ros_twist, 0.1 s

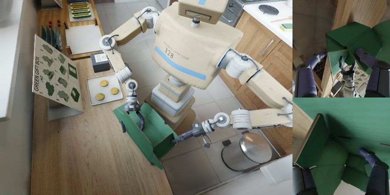R 512 40 780, 57 59 -56, -81 51 -28, 85, tips 0 -51 146, 0 51 146. L 419 255 830, 61 -48 -63, 71 -4 71, 70, tips 0 44 145, 0 -43 147. Base. Camera 778 284 1608, -47 -33 -82, -65 76 7

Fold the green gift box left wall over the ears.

right_twist: {linear: {x: 0.000, y: 0.000, z: 0.000}, angular: {x: 0.00, y: 0.00, z: 0.00}}
right_gripper: {position: 0.093}
right_thumb: {thumb_x: 0.000, thumb_y: 0.000, thumb_z: 0.000}
right_index: {index_x: 0.000, index_y: 0.000, index_z: 0.000}
left_twist: {linear: {x: 0.059, y: -0.038, z: 0.020}, angular: {x: 0.29, y: 0.03, z: -0.59}}
left_gripper: {position: 0.070}
left_thumb: {thumb_x: 0.000, thumb_y: 0.000, thumb_z: 0.000}
left_index: {index_x: 0.000, index_y: 0.000, index_z: 0.000}
cmd_vel: {linear: {x: 0.000, y: 0.000}, angular: {z: 0.00}}
